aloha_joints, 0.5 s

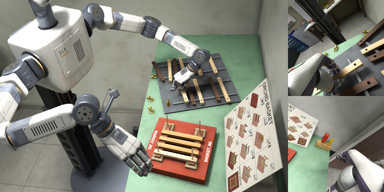R joints 106 61 -93 102 -105 71 -136, 600 -301 428, 0 0 -100, 100 0 0, 96, tips 15 -12 123, 21 106 124, 4 106 125, -13 107 122, -28 104 102. L joints 37 50 -48 70 89 -102 -131, 436 379 68, 0 0 -100, 78 62 0, 14, tips 15 -32 124, 23 -61 125, 6 -61 125, -10 -42 57, -22 -41 52. Torso joints 840. Base. Camera 968 -679 1198, -43 57 -70, 86 49 -12
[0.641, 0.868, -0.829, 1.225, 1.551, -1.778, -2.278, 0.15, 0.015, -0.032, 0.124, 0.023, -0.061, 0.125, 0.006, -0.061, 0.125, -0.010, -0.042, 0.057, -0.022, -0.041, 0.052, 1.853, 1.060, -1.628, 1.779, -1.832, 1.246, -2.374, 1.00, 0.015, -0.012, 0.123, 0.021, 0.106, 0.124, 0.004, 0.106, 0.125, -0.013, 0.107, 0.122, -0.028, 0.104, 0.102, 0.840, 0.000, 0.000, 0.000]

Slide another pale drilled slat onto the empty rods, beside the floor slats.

[0.683, 0.885, -0.689, 1.500, 1.698, -1.668, -1.593, 0.00, 0.017, -0.051, 0.117, 0.022, -0.051, 0.122, 0.005, -0.051, 0.121, -0.010, -0.042, 0.057, -0.022, -0.042, 0.051, 1.852, 1.060, -1.629, 1.779, -1.833, 1.245, -2.374, 1.00, 0.015, -0.012, 0.123, 0.021, 0.106, 0.124, 0.004, 0.106, 0.125, -0.013, 0.107, 0.122, -0.028, 0.104, 0.102, 0.840, 0.000, 0.000, 0.000]
